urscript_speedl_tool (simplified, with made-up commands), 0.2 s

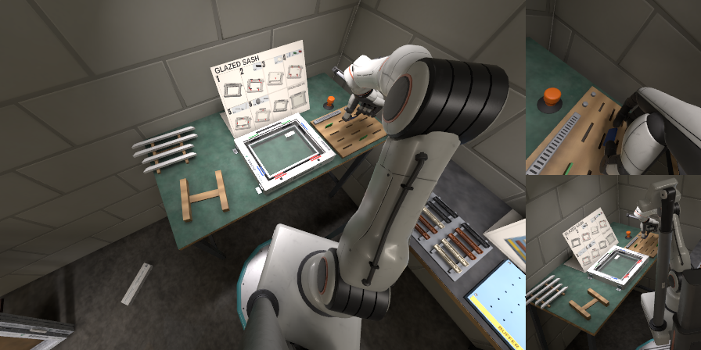R 410 628 647, -1 100 -1, 87 2 49, 19, tips 24 38 155, 24 92 157, 9 64 89, -14 61 79, -31 60 72. Base. Camera 698, 0 87 48, 100 0 0

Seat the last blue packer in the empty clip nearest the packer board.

speedl(in_tool([-0.002, 0.007, 0.088, 0.00, 0.00, -0.02]), a=5)
rq_move(247)
set_thumb([0.000, 0.000, 0.000])
set_index([0.000, 0.000, 0.000])
set_middle([0.000, 0.000, 0.000])
set_ring([0.000, 0.000, 0.000])
set_little([0.000, 0.000, 0.000])
set_base([0.000, 0.000, 0.00])
